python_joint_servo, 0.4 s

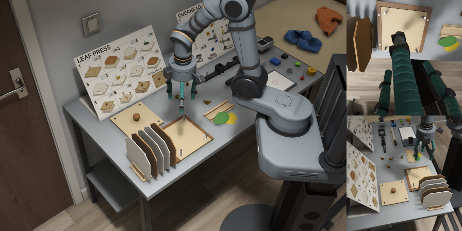R joints 25 -7 9 134 -11 43 -33, 435 -145 1032, 0 0 -100, 7 -100 0, 86. Torso joints 836. Base. Camera 376 953 2057, 6 -70 -71, -100 -9 1
arm.servo_j([0.441, -0.120, 0.152, 2.344, -0.198, 0.754, -0.583])
arm.gripper.move(0.086)
torso.move(0.836)
base.move(0.000, 0.000, 0.000)

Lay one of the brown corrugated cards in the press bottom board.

arm.servo_j([0.120, 0.035, 0.250, 2.277, -0.185, 0.705, 0.305])
arm.gripper.move(0.028)
